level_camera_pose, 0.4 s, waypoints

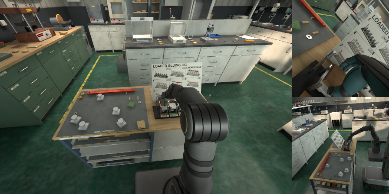R 129 533 542, 0 100 0, -10 0 100, 45, tips 13 10 104, 18 68 105, 3 68 105. Base. Camera 631, 0 67 75, 100 0 0
R532633386500600500490500600045t500500500i500500500m500500500 B500500500

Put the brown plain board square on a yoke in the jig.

R532635386500600500490500600030t501515498i500490499m500494499
